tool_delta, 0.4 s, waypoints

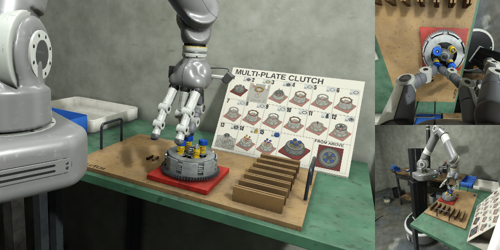R 20 226 834, 0 100 -1, -45 0 -90, 1, tips 0 -12 175, 30 111 168, 0 11 178, -30 112 167. Camera 360, 2 25 97, 100 -7 0

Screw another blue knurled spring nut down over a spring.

R503499499500500399506t500497501i500513490m500503500r500512491
